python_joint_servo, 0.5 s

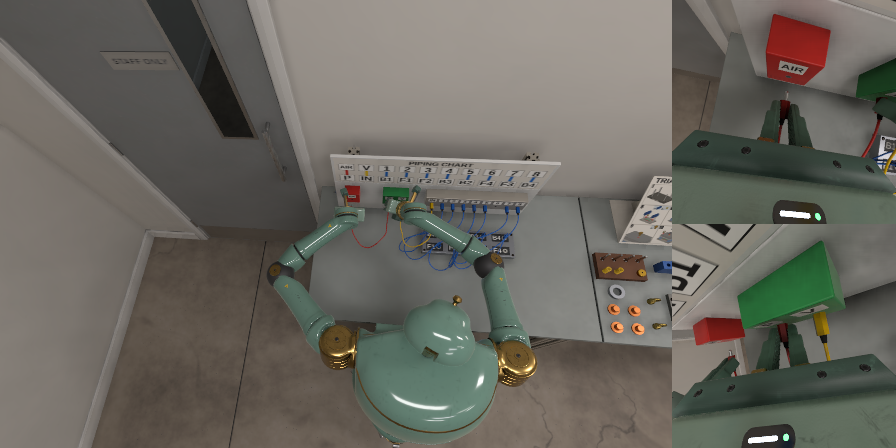R joints 81 1 -73 68 70 -73 -86, 636 105 158, 53 40 -75, 0 -88 -47, 13. L joints 80 49 -71 102 80 -91 -101, 604 252 157, 55 0 -83, -1 -100 0, 13. Torso joints 321. Base. Camera -44 139 1520, 39 11 -91, 9 -99 -8
right.servo_j([1.422, 0.016, -1.271, 1.180, 1.216, -1.270, -1.493])
right.gripper.move(0.013)
left.servo_j([1.390, 0.847, -1.243, 1.783, 1.402, -1.583, -1.765])
left.gripper.move(0.013)
torso.move(0.321)
base.move(0.000, 0.000, 0.000)

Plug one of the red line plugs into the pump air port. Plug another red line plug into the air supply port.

right.servo_j([1.421, 0.011, -1.271, 1.166, 1.213, -1.262, -1.501])
right.gripper.move(0.000)
left.servo_j([1.393, 0.834, -1.238, 1.742, 1.403, -1.570, -1.798])
left.gripper.move(0.000)
